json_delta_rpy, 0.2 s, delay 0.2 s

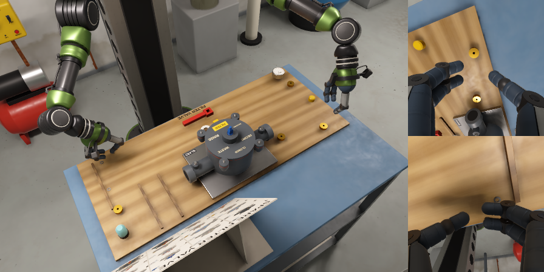R 365 -346 49, -3 8 -100, -25 -97 -7, 16, tips 0 -17 129, 12 16 131, -12 16 131. L 663 359 146, 0 0 -100, 91 -41 0, 36, tips 0 27 146, 12 -26 146, -12 -25 146. Base. Camera 1060 -338 903, -54 28 -79, 52 86 -5

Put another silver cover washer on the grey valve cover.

{"right": {"position": {"x": -2.2, "y": -6.0, "z": -2.9}, "rotation": {"roll": 0.3, "pitch": 0.0, "yaw": -8.4}}, "left": {"grip": 0.29}}
